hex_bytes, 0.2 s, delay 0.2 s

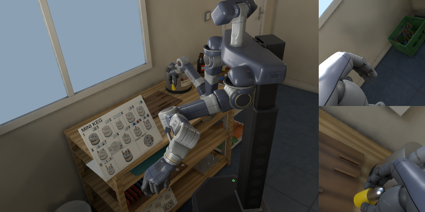R 31 850 1676, 0 100 0, -52 0 86, 21, tips 15 27 124, 24 62 125, 6 64 126, -10 43 56, -22 41 51. L -66 721 621, 0 100 0, 93 0 37, 45, tips 15 -17 124, 24 -76 126, 7 -77 125, -10 -40 66, -21 -40 60. Base. Camera 979, -4 52 85, 100 8 0

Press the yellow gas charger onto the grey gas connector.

77E8FD6097F87FC821F0B800800800800800800800800800800800800800800800800800800800800800899800800800800800800800800800800800800800800800800800800
